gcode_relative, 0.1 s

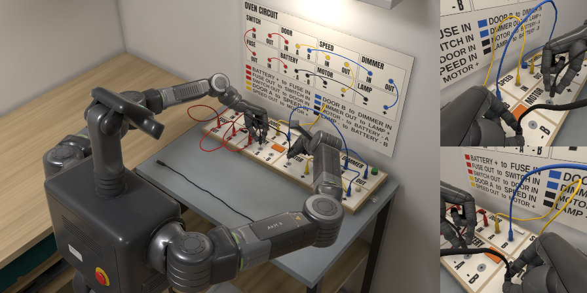R 661 -38 73, -19 54 -82, 94 34 0, 0, tips 15 36 124, 16 58 127, 7 44 67, -10 41 60, -21 41 54. L 662 89 72, -30 -49 -82, -85 53 0, 0, tips 14 -37 125, 16 -58 126, 7 -44 67, -10 -42 60, -21 -41 54. Base. Camera -384 -746 1186, 54 53 -65, 67 -74 -5

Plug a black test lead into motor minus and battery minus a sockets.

G4 P0
